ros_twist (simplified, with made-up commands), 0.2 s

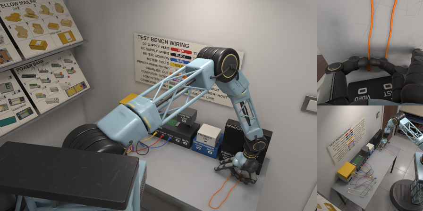R 538 -530 3, 6 8 -100, 53 84 10, 0, tips 0 -15 156, 30 117 163, 0 7 159, -30 119 162. Base. Camera -403 -237 975, 85 12 -52, 15 -99 2

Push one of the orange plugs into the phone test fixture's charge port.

twist: {linear: {x: 0.000, y: 0.000, z: 0.042}, angular: {x: 0.00, y: 0.00, z: 0.00}}
gripper: {position: 0.000}
thumb: {thumb_x: 0.000, thumb_y: 0.006, thumb_z: -0.004}
index: {index_x: 0.000, index_y: -0.030, index_z: 0.021}
middle: {middle_x: 0.000, middle_y: -0.015, middle_z: -0.008}
ring: {ring_x: 0.000, ring_y: -0.023, ring_z: 0.015}
cmd_vel: {linear: {x: 0.000, y: 0.000}, angular: {z: 0.00}}
